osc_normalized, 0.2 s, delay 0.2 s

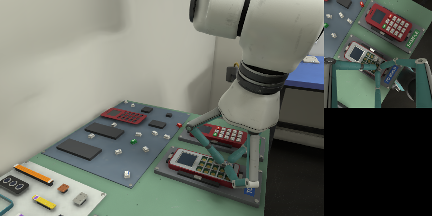R 297 104 813, 22 -11 -97, -88 -45 -15, 12, tips 0 -11 167, 12 6 168, -11 6 168. Base. Camera 117 402 1105, 70 -57 -43, -63 -78 -1

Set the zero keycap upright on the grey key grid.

[-0.013, 0.000, -0.001, 0.000, 0.000, 0.000, 0.89, 0.000, 0.000, 0.000, 0.000, 0.000, 0.000, 0.000, 0.000, 0.000, 0.000, 0.000, 0.000]
